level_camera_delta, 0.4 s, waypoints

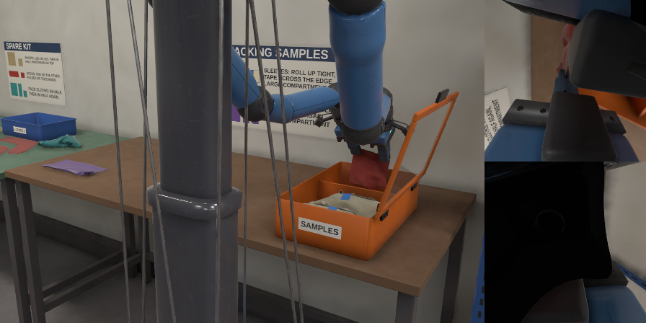R 456 400 1503, 26 88 40, 49 -48 73, 4. L 376 392 1562, 39 86 34, -47 50 -73, 4. Base. Camera 560, 0 27 96, 100 0 0

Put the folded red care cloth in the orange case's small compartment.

R501524501501500499497 L500525502502500499498 B500500500
